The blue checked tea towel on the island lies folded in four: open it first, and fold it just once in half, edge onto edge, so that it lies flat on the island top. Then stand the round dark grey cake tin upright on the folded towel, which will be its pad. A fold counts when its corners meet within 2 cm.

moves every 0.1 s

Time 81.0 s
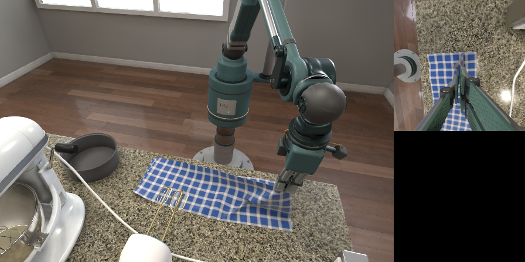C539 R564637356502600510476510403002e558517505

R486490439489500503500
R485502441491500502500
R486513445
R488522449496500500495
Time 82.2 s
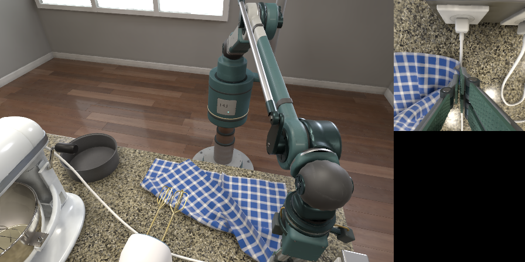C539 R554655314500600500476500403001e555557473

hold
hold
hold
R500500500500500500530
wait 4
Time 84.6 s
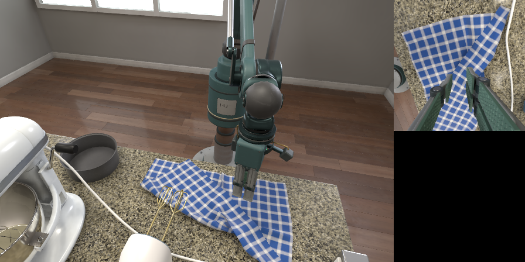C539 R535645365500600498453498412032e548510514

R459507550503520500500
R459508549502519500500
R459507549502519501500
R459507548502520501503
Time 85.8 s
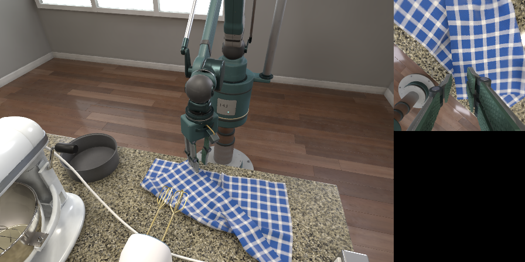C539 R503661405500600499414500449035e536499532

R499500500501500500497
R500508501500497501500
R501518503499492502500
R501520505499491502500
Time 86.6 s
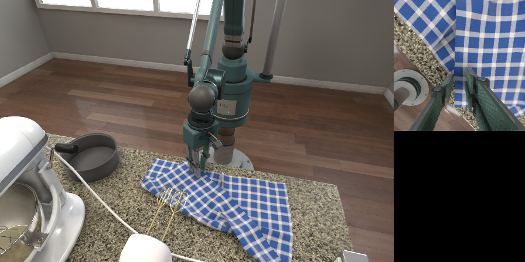C539 R503672407498600498421497439029e536502528

R499503499500500500494
hold
hold
hold
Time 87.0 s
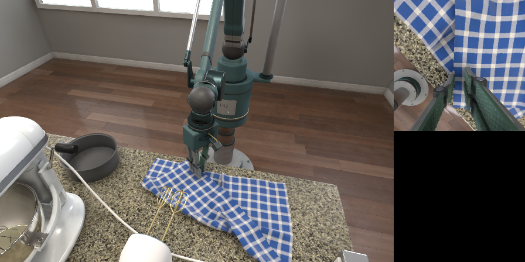C539 R503672406498600498421497438023e536502528

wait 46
R499502500500500500495
R499502499502500498500
R498501498504500495490
R496501497508500490490
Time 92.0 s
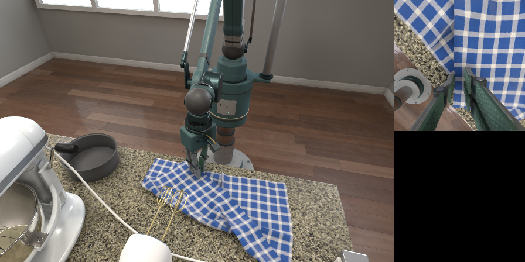C539 R502672406503600502421504438022e534503526

R495501496511500485500
R496501496509500488500
R498502499504500494497
R500502500501500498494
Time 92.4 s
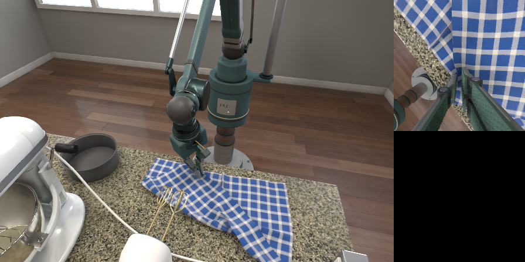C539 R501672405516598512423520440006e528509519

R500501500500500500505
R501501500500500500509
hold
R500501499
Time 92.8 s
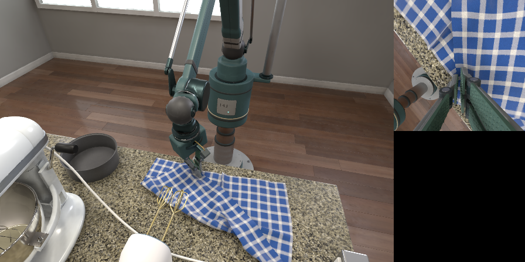C539 R501672405516598512423521440011e528509519

hold
hold
hold
hold
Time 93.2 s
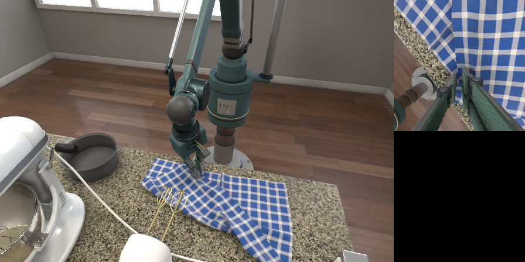C539 R501672405516598512423520440012e528509519

R501495501498500502506
R503488502496500505522
R505486504492500510500
R505489504490500513500
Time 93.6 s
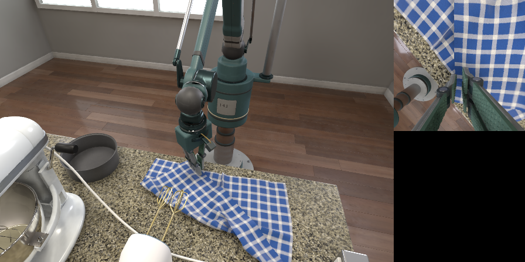C539 R502667406506600505421507439015e532504525

R504493504493500509500
hold
R500500499499500501500
R500500500
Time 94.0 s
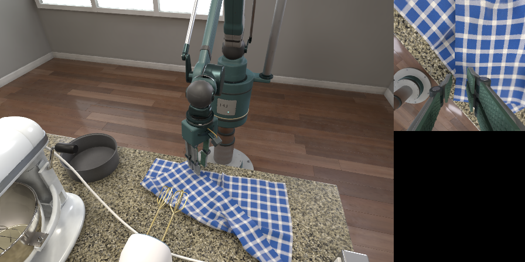C539 R503666407500600500421500438034e536500530

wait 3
R500500500
hold
R500501500
R500507500
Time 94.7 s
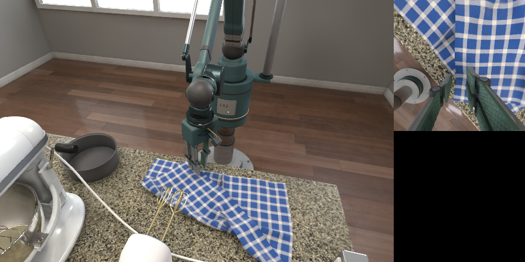C539 R503666406500600500421500438034e536501530

R501513501499500501500
R501514501
R500511500
R499507499
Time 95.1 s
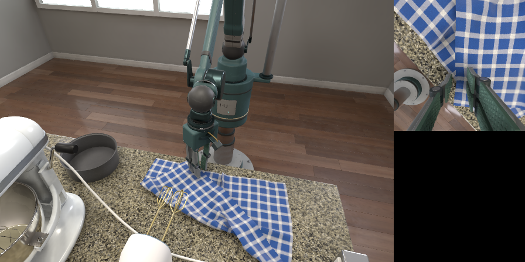C539 R503672407499600499421498438034e535502528

hold
hold
R500501500500500500497
hold
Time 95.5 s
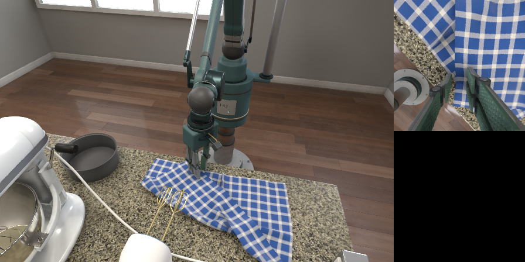C539 R503672407499600499421498438034e535502528

hold
R499502499500500500504
R499502499500500500504
R499502499
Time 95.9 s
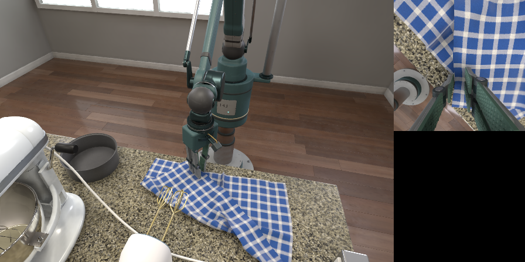C539 R503672406499600499421498438025e535502527

R499501499500500500494
hold
hold
R499501500
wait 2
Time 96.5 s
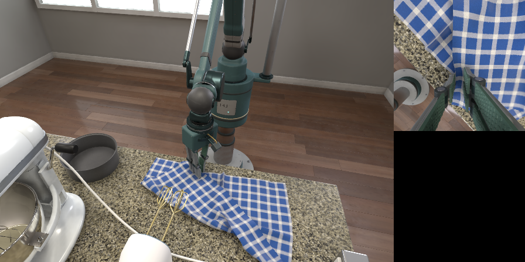C539 R502672406499600499421498438019e535502527

hold
R499501499502500497496
R497501498505500494500
R495502496511500487500
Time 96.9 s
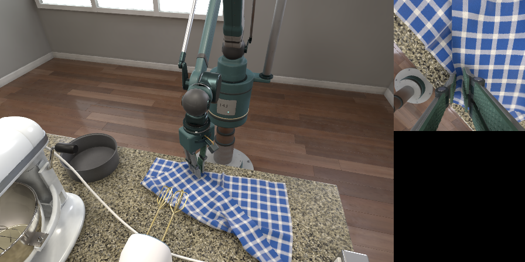C539 R502672406505600504421506439015e534504525

R495502495514500482494
R495502496510500487500
hold
hold
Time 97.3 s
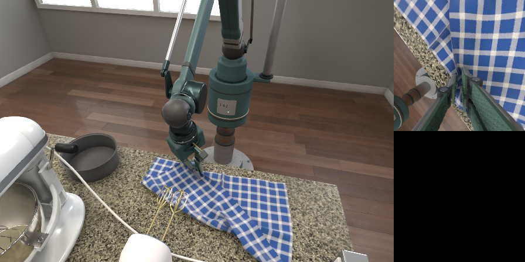C539 R500672405519597515424525440010e527511517

R501503500
hold
R500503500
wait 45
R499500500500500499497
R498499499501500499495
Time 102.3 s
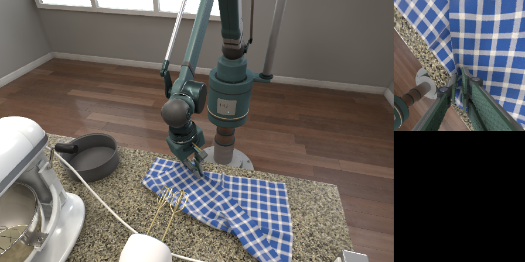C539 R500672404520597515424525440011e526511517

R498499499501500499495
hold
R500499500500500500495
hold
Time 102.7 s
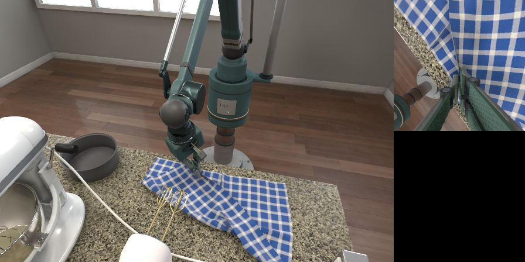C539 R500671404520597516424526441002e526512516

hold
hold
hold
hold
R499496499
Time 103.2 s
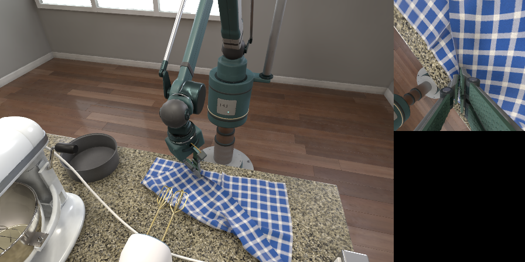C539 R500671404520597516424526441002e526512516

R498490499
R497483498
R496479497
R496478497
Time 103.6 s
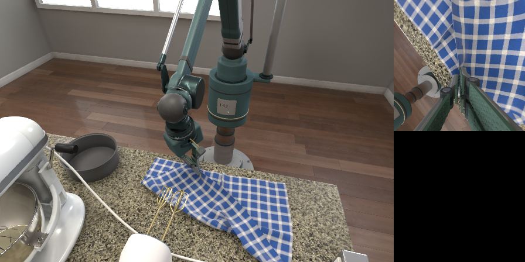C539 R498664403520597516424526441002e526510519

R496480497
R498488498
hold
hold
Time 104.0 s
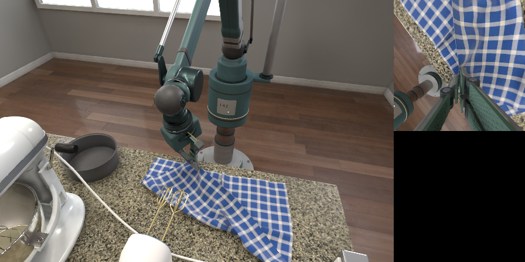C539 R497659402520597516424526441002e527508520

hold
R500500500
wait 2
R489494492498495501500
R477487483496490502500
R466481475495486503500
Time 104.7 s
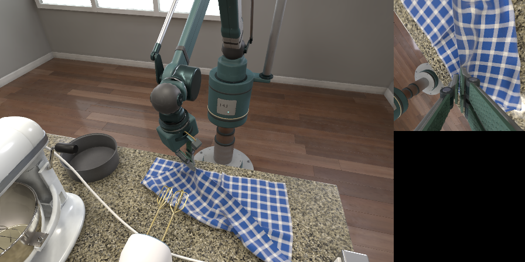C539 R492656399518597515428524434002e526509520

R459478469494483504500
R455479465493482505500
R455482464492482505500
R456488464491481506500
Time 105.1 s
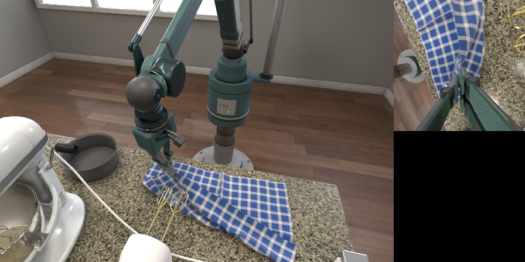C539 R474647384510599511447515416002e520515515

R458494463491481506500
R462501461492482506500
R465506459492483505500
R471511459494488504500
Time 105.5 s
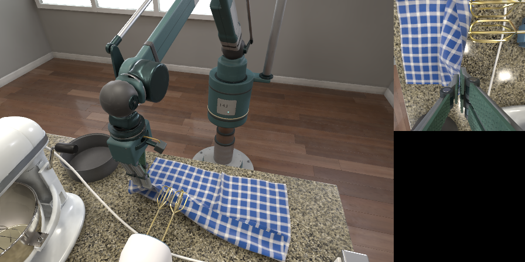C539 R457646368503600504472504404002e514524506

R478514461496495503500
R485517460497498502500
R489518461
R491520461
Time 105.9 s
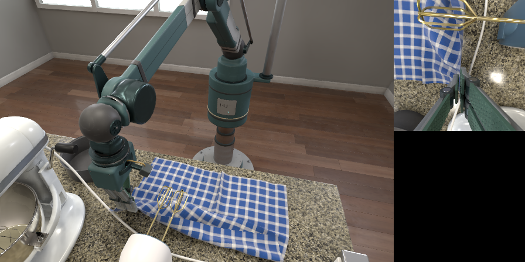C539 R449653351501600502477502403002e509540494

R492520462
R493518465
R494514472
R497508484
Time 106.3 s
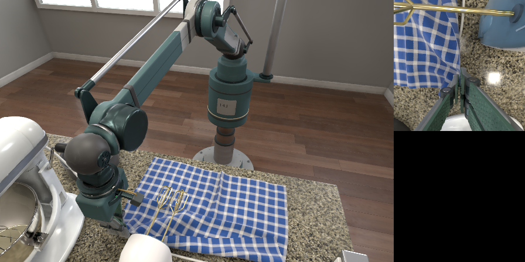C539 R445660336501600502477502403002e506558482

hold
hold
hold
hold
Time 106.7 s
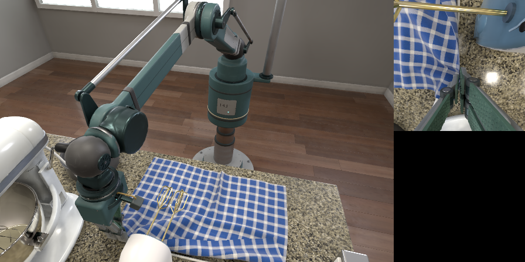C539 R445661335500600500477500403002e506558482

hold
hold
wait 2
R502491511498500500500
R505482522496500501500
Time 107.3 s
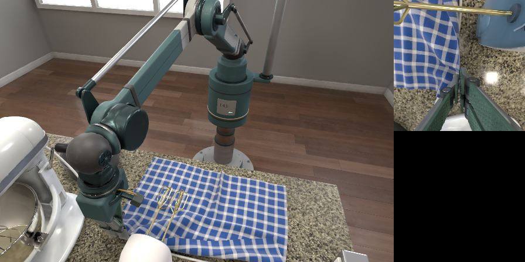C539 R446658338500600498476498403002e506555484

R507475530495500501500
R508476530496500501500
R509474533496500501500
R511474535496500501500
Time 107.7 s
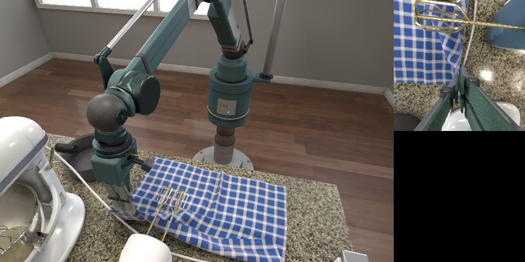C539 R450647352497599489477489403002e512531500

R513476537496500501500
R516479537496500501500
R518482539496500501500
R520485539496500500500
